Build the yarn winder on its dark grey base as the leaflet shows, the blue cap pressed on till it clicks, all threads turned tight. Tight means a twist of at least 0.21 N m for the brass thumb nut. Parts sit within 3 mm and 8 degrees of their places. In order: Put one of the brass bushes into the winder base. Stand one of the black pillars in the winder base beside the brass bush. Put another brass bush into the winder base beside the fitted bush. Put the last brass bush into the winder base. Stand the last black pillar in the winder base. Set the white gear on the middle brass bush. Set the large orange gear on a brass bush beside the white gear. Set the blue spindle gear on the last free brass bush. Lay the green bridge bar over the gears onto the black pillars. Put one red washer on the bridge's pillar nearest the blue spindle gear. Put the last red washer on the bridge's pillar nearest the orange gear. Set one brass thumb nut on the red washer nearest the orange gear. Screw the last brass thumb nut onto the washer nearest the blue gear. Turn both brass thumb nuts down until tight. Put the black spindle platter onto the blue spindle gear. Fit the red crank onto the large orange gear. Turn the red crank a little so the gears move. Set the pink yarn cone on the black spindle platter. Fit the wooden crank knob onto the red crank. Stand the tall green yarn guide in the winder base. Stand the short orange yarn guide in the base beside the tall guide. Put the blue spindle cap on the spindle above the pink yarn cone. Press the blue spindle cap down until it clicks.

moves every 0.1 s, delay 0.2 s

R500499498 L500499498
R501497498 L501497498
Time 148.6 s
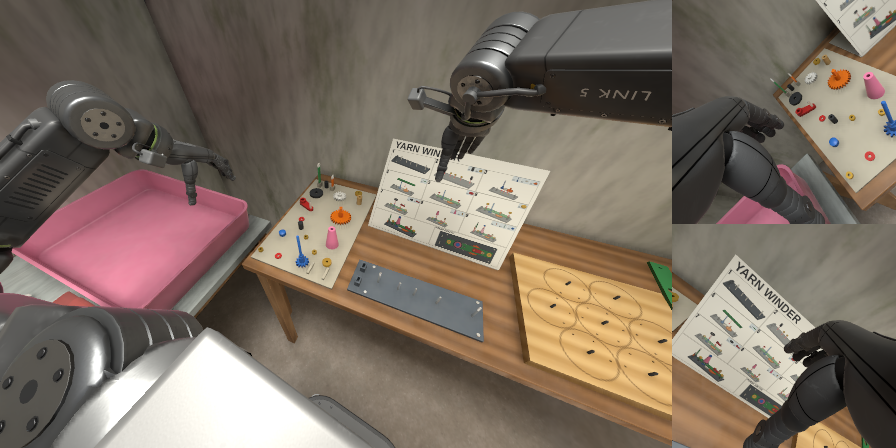C546 R553559348500600500549500587081t513490603i518589604m503590605r489590602l476588586e580508261 L434573347500600500451500413081t513510603i518411604m503410605r489410602l476412586e381563274

R501491498e499493501 L501491499e500492501
R501483498e499484501 L501483499e500483501
R500474499e499476501 L500473499e500475501
R500466498e499471501 L500466498e500471502
R500465498e499470501 L500464498e500469502
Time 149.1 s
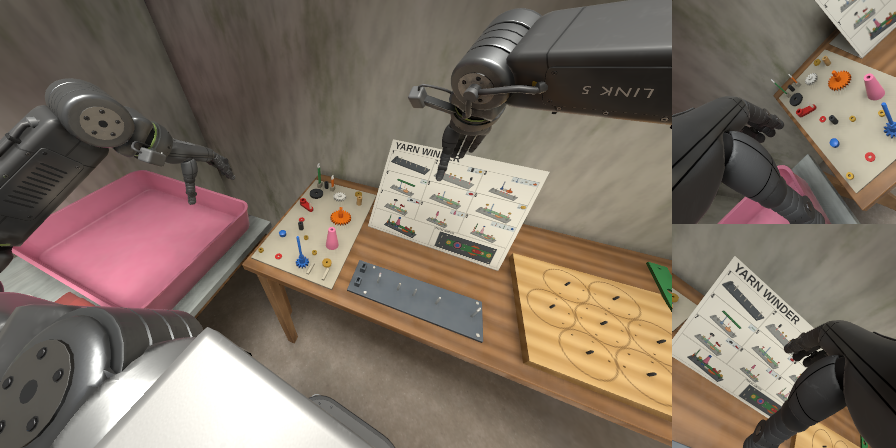C546 R553558347500600500549500587081t513490603i518589604m503590605r489590602l476588586e580506260 L434572347500600500451500413081t513510603i518411604m503410605r489410602l476412586e382562275

R500465498e499470501 L500465498e500468502
R501469499e499471501 L500468499e500470501
R501470499e499471501 L501470499e500470501
R501471499e499471501 L501471499e500471500
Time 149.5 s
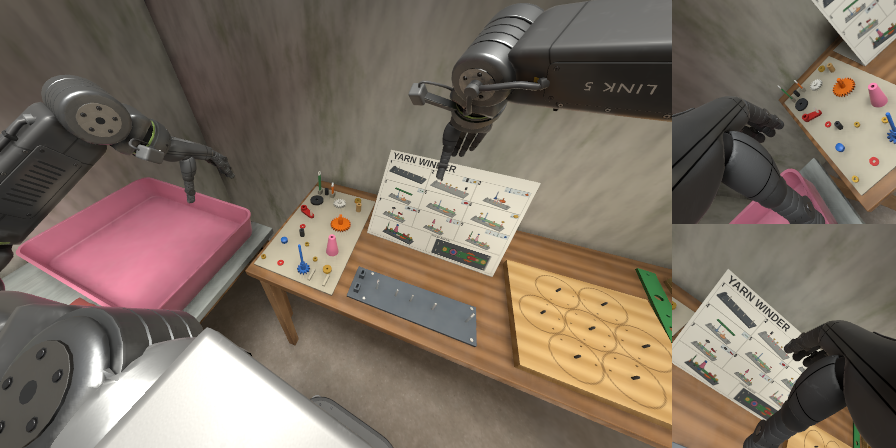C546 R553557347500600500549500587081t513490603i518589604m503590605r489590602l476588586e580506261 L434571347500600500451500413081t513510603i518411604m503410605r489410602l476412586e382561275

R500470498e499471501 L501470498e500471500
R500471498e499472501 L500471498e500471500
R500476498e500473502 L500476498e500473498
R501484498e500480502 L500484498e500479497
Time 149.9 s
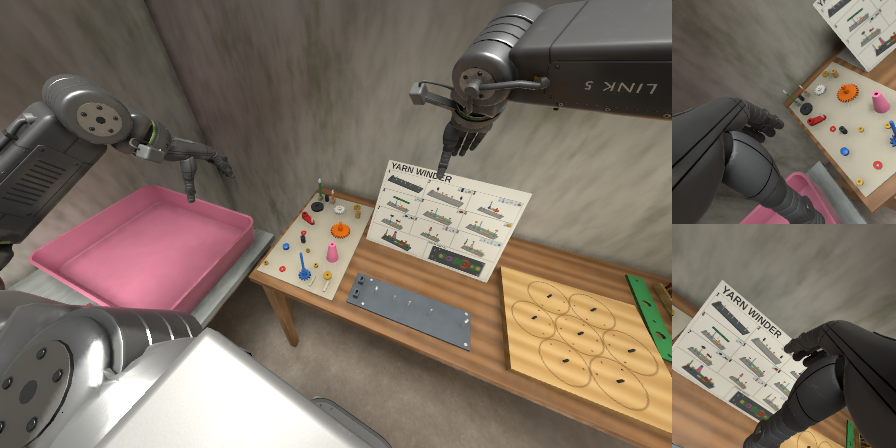C546 R553557348500600500549500587081t513490603i518589604m503590605r489590602l476588586e580506260 L434571347500600500451500413081t513510603i518411604m503410605r489410602l476412586e382561275

hold
hold
hold
hold
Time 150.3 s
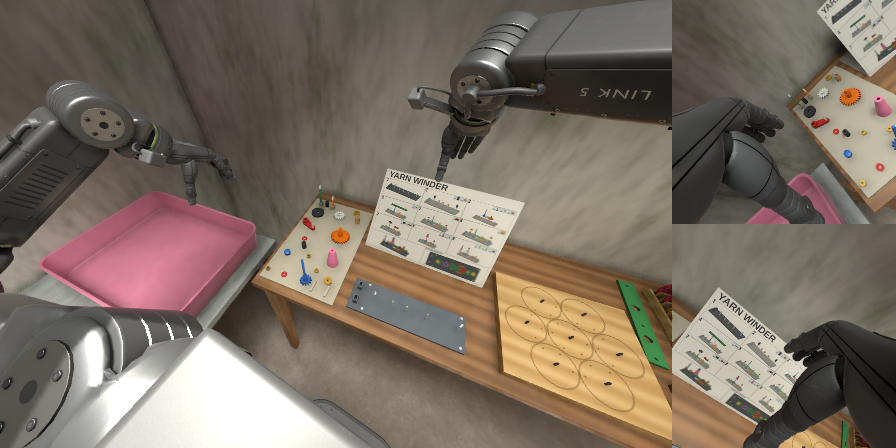C546 R553559348500600500549500587081t513490603i518589604m503590605r489590602l476588586e580508261 L434573347500600500451500413081t513510603i518411604m503410605r489410602l476412586e381563274

R500498498 B501501499
B504508495
B510519488
B517531481
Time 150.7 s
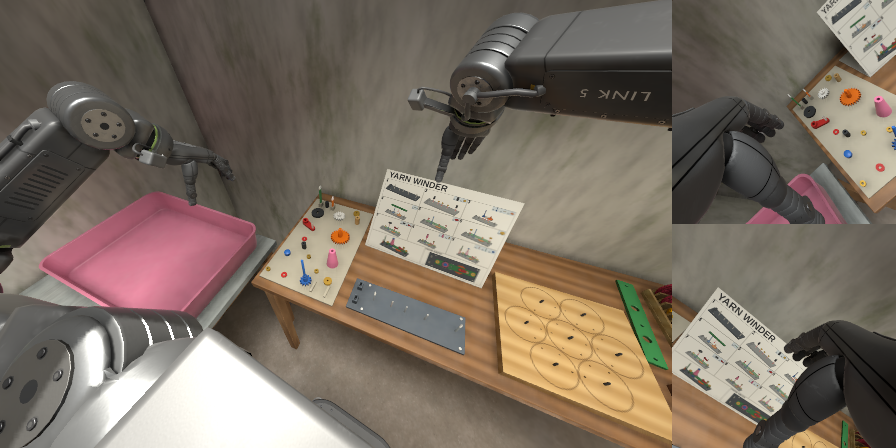C546 R553559348500600500549500587081t513490603i518589604m503590605r489590602l476588586e579508262 L434573347500600500451500413081t513510603i518411604m503410605r489410602l476412586e381563275

B523541475
L497502505 B528549470
B531553467
B532554466
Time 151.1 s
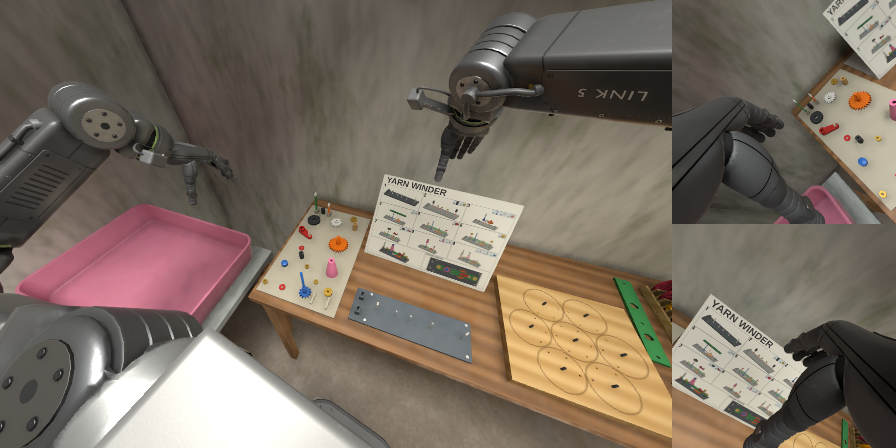C546 R553559348500600500549500587081t513490603i518589604m503590605r489590602l476588586e580508262 L434573348500600500451500413081t513510603i518411604m503410605r489410602l476412586e381563275

B530553467
B527548469
B523541474
B518531480
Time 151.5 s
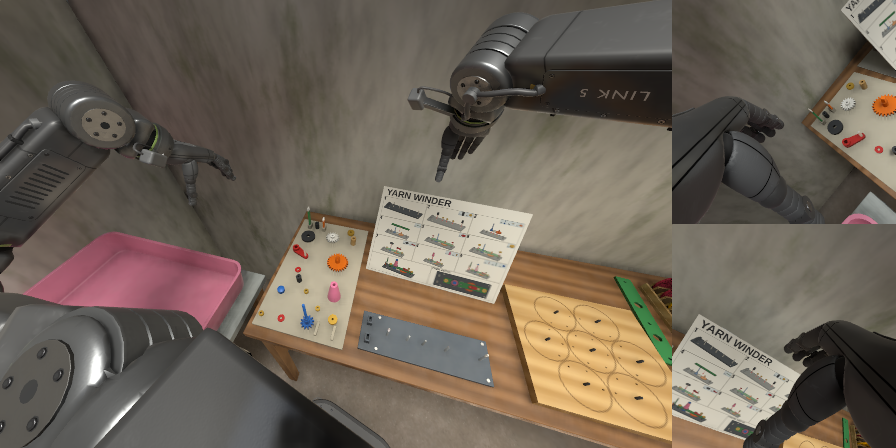C546 R553559347500600499549500587081t513490603i518589604m503590605r489590602l476588586e581508260 L434573347500600500451500413081t513510603i518411604m503410605r489410602l476412586e382563274

B511520487
B505508495
hold
hold
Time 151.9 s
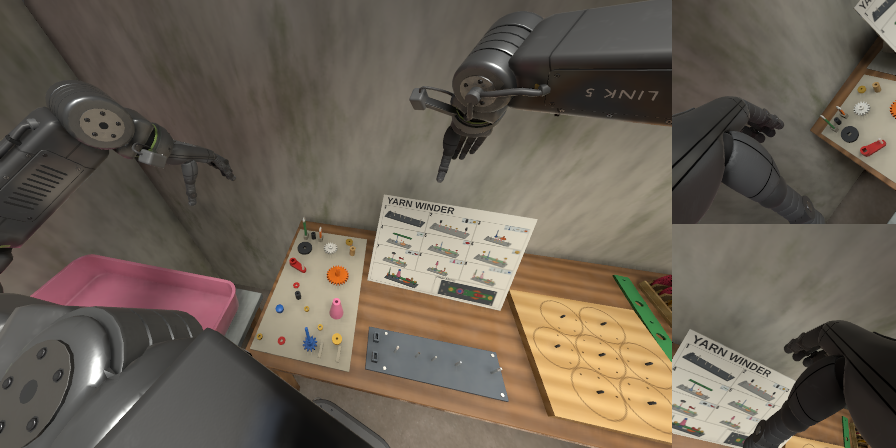C547 R554559346500600499549500587081t513490603i518589604m503590605r489590602l476588586e582507258 L434573346500600500451500413081t513510603i518411604m503410605r489410602l476412586e382563273

hold
hold
hold
hold
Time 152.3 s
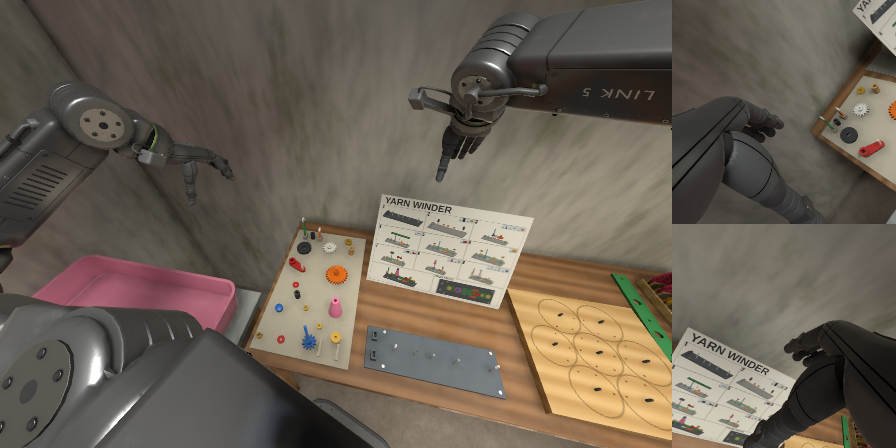C546 R553559348500600500549500587081t513490603i518589604m503590605r489590602l476588586e580508261 L434573347500600500451500413081t513510603i518411604m503410605r489410602l476412586e381563275

hold
hold
hold
hold
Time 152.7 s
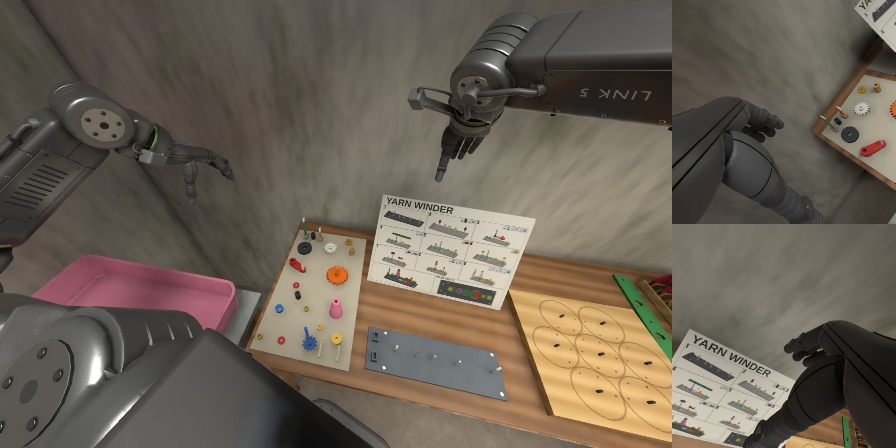C546 R553559347500600500549500587081t513490603i518589604m503590605r489590602l476588586e580508260 L434573347500600500451500413081t513510603i518411604m503410605r489410602l476412586e381563274

hold
hold
R498501498500500503500
R493506496499501508500
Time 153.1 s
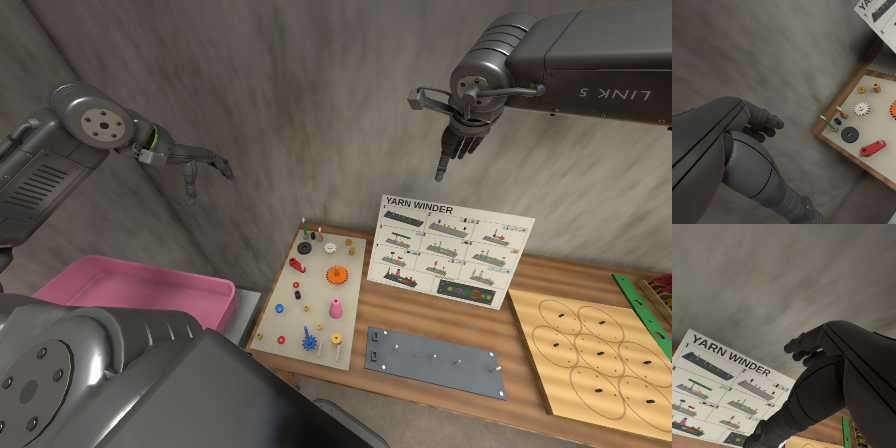C546 R553559347500600500549500587081t513490603i518589604m503590605r489590602l476588586e580508261 L434573347500600500451500413081t513510603i518411604m503410605r489410602l476412586e382563274

R485512495498501517500
R475518493496503527500
R466520492494505538500
R458519489492508548500
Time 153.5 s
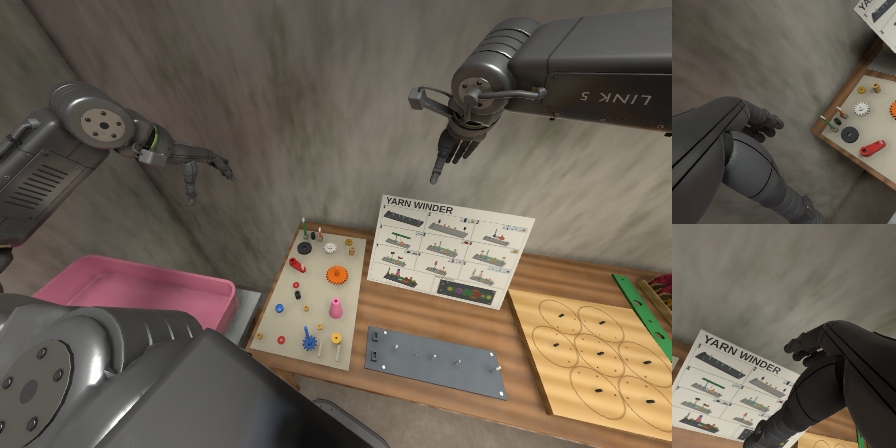C546 R549562347486599498549509587081t513490603i518589604m503590605r489590602l476588586e583510261 L434573347500600500451500413081t513510603i518411604m503410605r489410602l476412586e382563275

R453512488489511559500e533542503
R453501487486516568500
R460486489482521577500
R476471494477527584500
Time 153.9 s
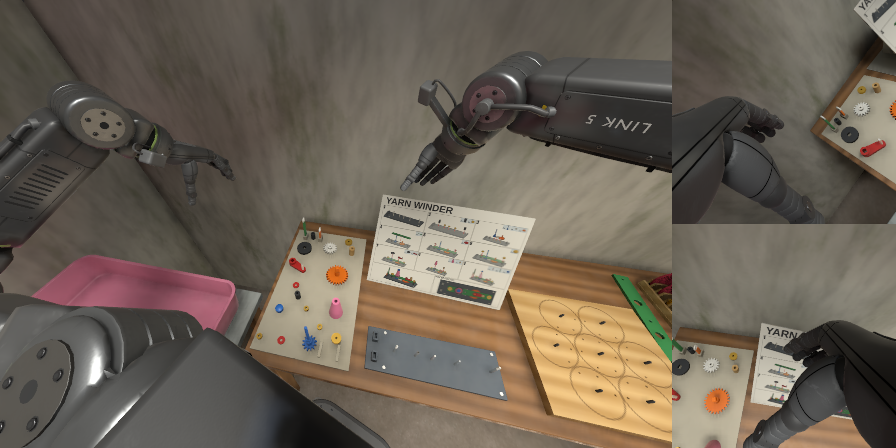C546 R533566343435576493543544579081t513490603i518589604m503590605r489590602l476588586e592522262 L434573347500600500451500413081t513510603i518411604m503410605r489410602l476412586e381563274

R500459500472531590500
R532452508466536595500
R568455514461539599500
R606468517455541602500
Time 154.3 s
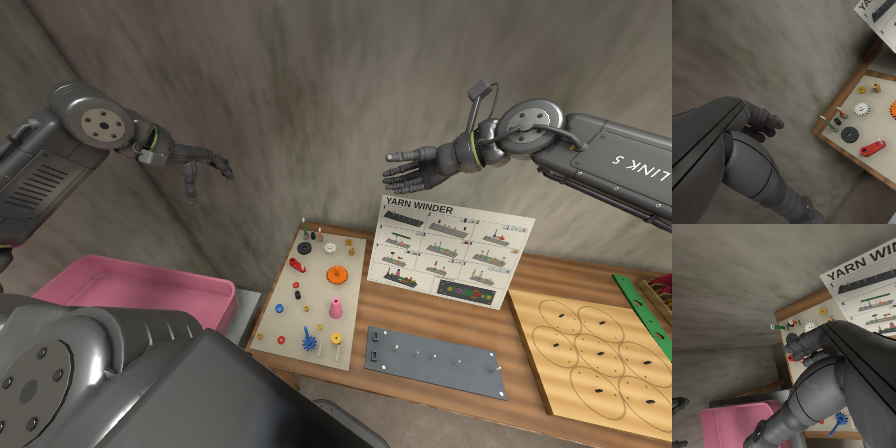C546 R527554344401494511501585553081t513490603i518589604m503590605r489590602l476588586e605543259 L434573347500600500451500413081t513510603i518411604m503410605r489410602l476412586e381563274

R640491514452542604500e530581441
R667521504449542605500e525575430
R681554488448541606500e519567420
R681584466449540605500e512558414
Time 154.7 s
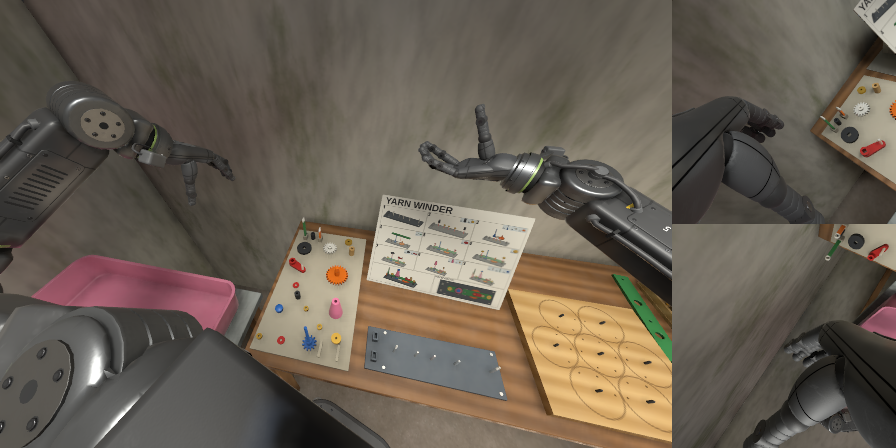C546 R565544351467433566429564528081t513490603i518589604m503590605r489590602l476588586e615568242 L434573347500600500451500413081t513510603i518411604m503410605r489410602l476412586e381563274

R669605441451539604500
R647617418454539600500
R620617401458539592500e498515410
R596610394461538575500e493508420
